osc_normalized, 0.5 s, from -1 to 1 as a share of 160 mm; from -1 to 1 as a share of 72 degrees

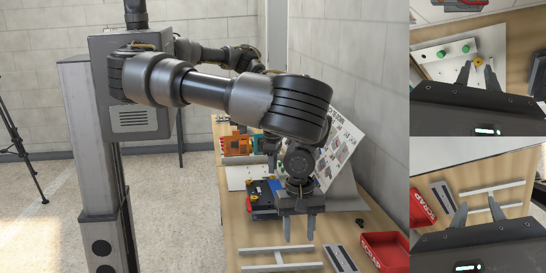R 440 -278 96, 1 0 -100, -100 -3 -1, 46. L 470 247 48, 0 0 -100, -42 -91 0, 31. Base. Camera 232 -1069 637, -1 95 -32, 100 -1 -6

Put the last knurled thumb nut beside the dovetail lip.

[0.000, 0.000, 0.000, 0.000, 0.000, 0.000, 0.16, -0.008, -0.007, -0.054, 0.000, 0.000, 0.049, 0.43, 0.000, 0.000, 0.000]
